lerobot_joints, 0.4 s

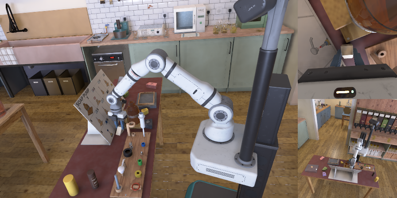R joints -5 47 89 0 44 95, 660 55 38, 0 0 -100, -100 0 0, 32. Torso joints 526. Base. Camera 2 897 850, 39 -77 -51, -91 -40 -9
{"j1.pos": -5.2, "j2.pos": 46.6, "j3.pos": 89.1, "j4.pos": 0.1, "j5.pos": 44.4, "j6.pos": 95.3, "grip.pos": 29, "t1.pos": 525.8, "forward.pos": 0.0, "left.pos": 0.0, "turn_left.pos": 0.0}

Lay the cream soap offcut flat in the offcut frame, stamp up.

{"j1.pos": -5.2, "j2.pos": 44.8, "j3.pos": 89.3, "j4.pos": 0.1, "j5.pos": 45.9, "j6.pos": 95.3, "grip.pos": 23, "t1.pos": 525.8, "forward.pos": 0.0, "left.pos": 0.0, "turn_left.pos": 0.0}
